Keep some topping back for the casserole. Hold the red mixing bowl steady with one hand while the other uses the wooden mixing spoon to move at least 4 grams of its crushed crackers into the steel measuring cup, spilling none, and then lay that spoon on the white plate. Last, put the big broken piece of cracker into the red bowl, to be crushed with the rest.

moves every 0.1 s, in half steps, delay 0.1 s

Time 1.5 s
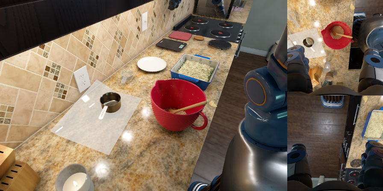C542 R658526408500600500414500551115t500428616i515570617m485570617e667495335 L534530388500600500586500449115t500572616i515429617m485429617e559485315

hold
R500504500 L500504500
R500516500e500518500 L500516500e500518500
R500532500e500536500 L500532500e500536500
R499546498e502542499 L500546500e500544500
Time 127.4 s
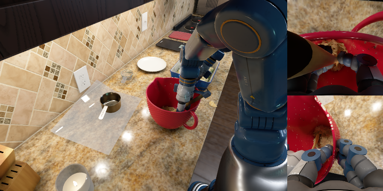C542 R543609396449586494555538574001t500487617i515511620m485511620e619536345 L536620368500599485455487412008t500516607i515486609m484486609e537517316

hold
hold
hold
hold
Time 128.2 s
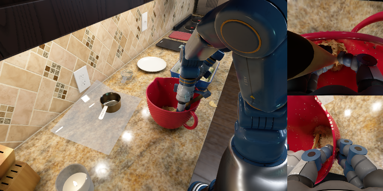C542 R543609396449586494555538574001t500487616i515511620m484511620e619536345 L536620368500599485455487412008t500516607i515486609m484486609e537517316

hold
hold
hold
hold
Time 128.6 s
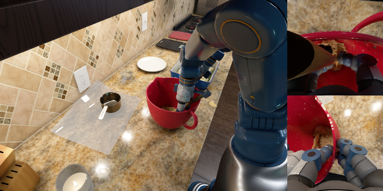C542 R543609396449586494555538574001t500487616i515511620m484511620e619536345 L536620368500599485455487412008t500516607i515486609m484486609e537517316

hold
hold
hold
hold
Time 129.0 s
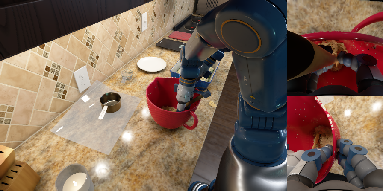C542 R543609396449586494555538574001t500487616i515511620m484511620e619536345 L536620368500599485455487412008t500516607i515486609m484486609e537517316

hold
hold
hold
hold
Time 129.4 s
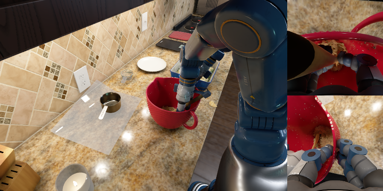C542 R543609396449586494555538574001t500487616i515511620m484511620e619536345 L536620368500599485455487412008t500516607i515486609m484486609e537517316

hold
hold
hold
hold
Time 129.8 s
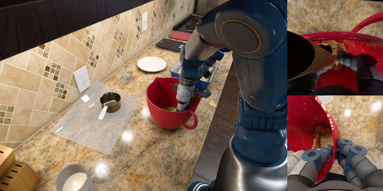C542 R543609396449586494555538574001t500487616i515511620m484511620e619536345 L536620368500599485455487412008t500516607i515486609m484486609e537517316

hold
hold
hold
hold
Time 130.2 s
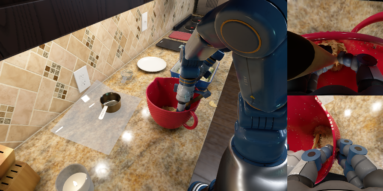C542 R543609396449586494555538574001t500487616i515511620m484511620e619536345 L536620368500599485455487412008t500516607i515486609m484486609e537517316

hold
hold
hold
hold
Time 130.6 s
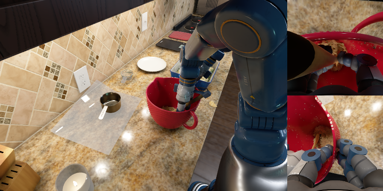C542 R543609396449586494555538574001t500487616i515511620m484511620e619536345 L536620368500599485455487412008t500516607i515486609m484486609e537517316

hold
Rm501496498
hold
hold
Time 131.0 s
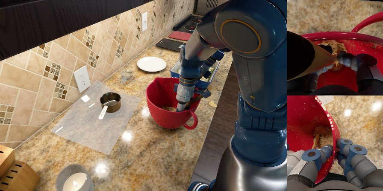C542 R543609396449586494555538574001t500487616i515511620m485511620e619536345 L536620368500599485455487412008t500516607i515486609m484486609e537517316

hold
hold
hold
hold
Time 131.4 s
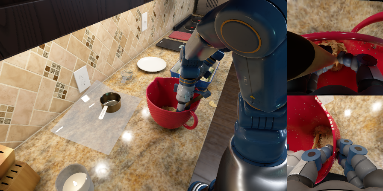C542 R543609396449586494555538574001t500487616i515511620m485511620e619536345 L536620368500599485455487412008t500516607i515486609m484486609e537517316

hold
hold
hold
hold
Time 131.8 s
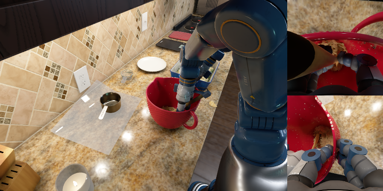C542 R543609396449586494555538574001t500487616i515511620m485511620e619536345 L536620368500599485455487412008t500516607i515486609m484486609e537517316

hold
hold
hold
hold
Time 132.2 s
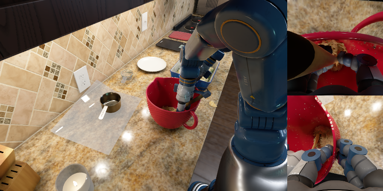C542 R543609396449586494555538574001t500487616i515511620m485512620e619536345 L536620368500599485455487412008t500516607i515486609m484486609e537517316

hold
hold
Lt500506500i500494500m500494500
Lt500508500i500492500m500492500
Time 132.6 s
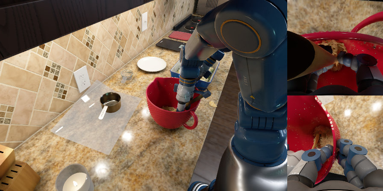C542 R543609396449586494555538574001t500487616i515511620m485512620e619536345 L536620368500599485455487412008t500516607i515486609m484486609e537517316

Lt500507501
hold
hold
hold
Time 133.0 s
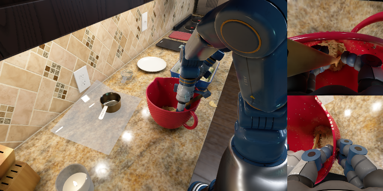C542 R543609396449586494555538574001t500487616i515511620m485512620e619536345 L536620368500599485455487412021t500523608i515479609m484479609e537517316

Lt500501500
hold
L500500500499498496500
L501498502498494491500
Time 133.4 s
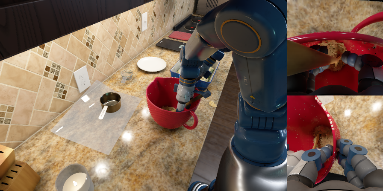C542 R543609396449586494555538574001t500487616i515511620m485512620e619536345 L536620368500599485455487412023t500524608i515478609m484478609e537517316

L502496503498490484500
L502494503496486475500
L501494504497484470500
L501494504495484468500
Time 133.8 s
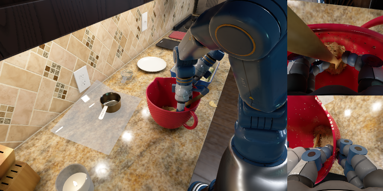C542 R543609396449586494555538574001t500487616i515511620m485512620e619536345 L536619369514598484460491409024t500524608i515478609m484478609e535519316

L502494503495484468500
L504496505494482469500
L504496505494482469500
L504496505497484470500
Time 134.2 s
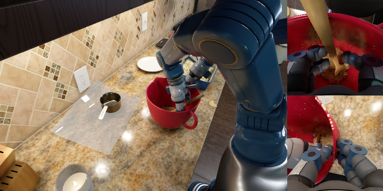C542 R543609396449586494555538574001t500487616i515511620m485512620e619536345 L536618370539591484471496405024t500524608i515478609m484478609e528523317

L505496504497484470500
L504498502495484471500
L504498502496486475500
L502498503496490482500
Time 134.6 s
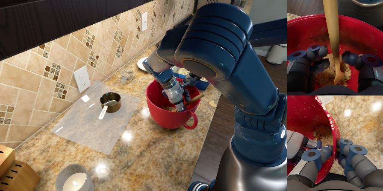C542 R543609396449586494555538574001t500487616i515511620m485512620e619536345 L537617371560579487482498402024t500524608i515478609m484478609e521530317

L501500502498494491500
hold
hold
L500498500500500500500
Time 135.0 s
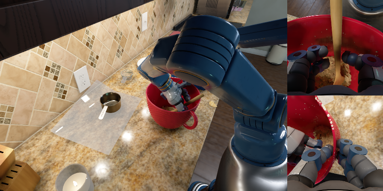C542 R543609396449586494555538574001t500487616i515511620m485512620e619536345 L537617371567573490487498401024t500524608i515478609m484478609e519533316

hold
hold
hold
hold
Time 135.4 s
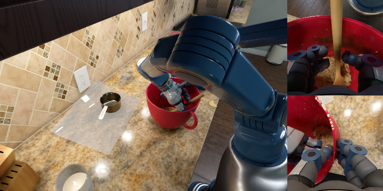C542 R543609396449586494555538574001t500487616i515511620m485512620e619536345 L537617371568573490487498401024t500524608i515478609m484478609e519533316

hold
hold
hold
hold
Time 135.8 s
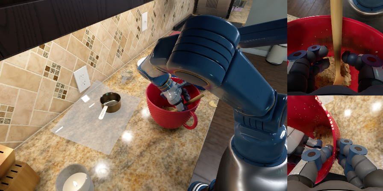C542 R543609396449586494555538574001t500487616i515511620m485512620e619536345 L537617371568573490487498401024t500524608i515478609m484478609e519533316

hold
hold
hold
hold
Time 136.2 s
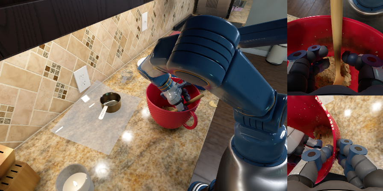C542 R543609396449586494555538574001t500487616i515511620m485512620e619536345 L537617371568573490487498401024t500524608i515478609m484478609e519533316

hold
hold
hold
hold
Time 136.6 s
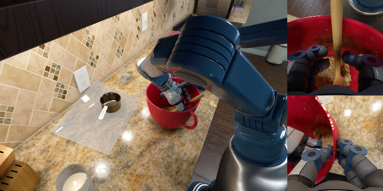C542 R543609396449586494555538574001t500487616i515511620m485512620e619536345 L537617371568573490487498401024t500524608i515478609m484478609e519533316

Rm499495498
hold
hold
hold
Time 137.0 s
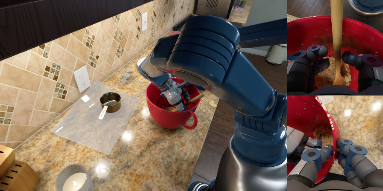C542 R543609396449586494555538574001t500487616i515511620m485511621e619536345 L537617371568573490487498401024t500524608i515478609m484478609e519533316

hold
hold
hold
hold
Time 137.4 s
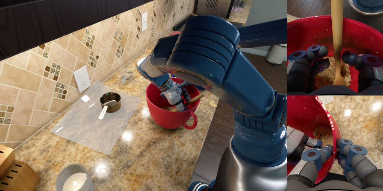C542 R543609396449586494555538574001t500487616i515511620m485511621e619536345 L537617371568573490487498401024t500524608i515478609m484478609e519533316

hold
hold
hold
hold
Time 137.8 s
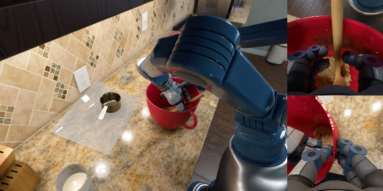C542 R543609396449586494555538574001t500487616i515511620m485511621e619536345 L537617371568573490487498401024t500524608i515478609m484478609e519533316

hold
L503500500502496499500
L504498502506490498500
L504496505508482497500
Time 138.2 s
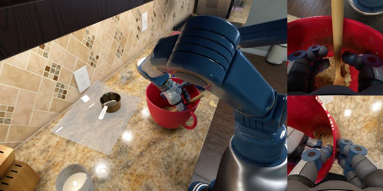C542 R543609396449586494555538574001t500487616i515511620m484511621e619536345 L538617371568573491488498401024t500524608i515478609m484478609e519533315

L505496506509480495500
L505498506508482497500
L504498505506486498500
hold
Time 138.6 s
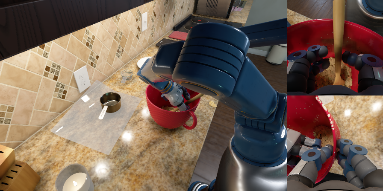C542 R543609396449586494555538574001t500487616i515511620m484511621e619536345 L539616372570571504501504400024t500524608i515478609m484478609e520534309

hold
hold
hold
hold
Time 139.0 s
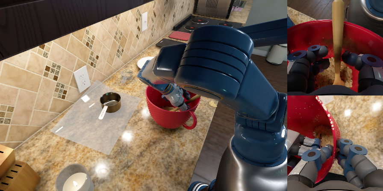C542 R543609396449586494555538574001t500487616i515511620m484511621e619536345 L539616373570571507505506400024t500524608i515478609m484478609e521534308

hold
Rm501496498
hold
hold
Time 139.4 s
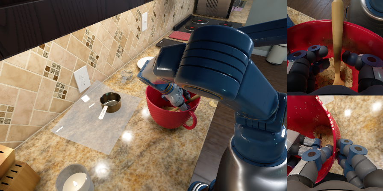C542 R543609396449586494555538574001t500487616i515511620m485511621e619536345 L539616373570571507504506400024t500524608i515478609m484478609e521534308

hold
hold
hold
hold
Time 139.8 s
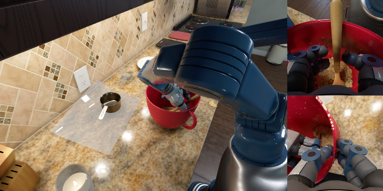C542 R543609396449586494555538574001t500487616i515511620m485511620e619536345 L539616373570571507504506400024t500524608i515478609m484478609e521534308

hold
hold
hold
hold
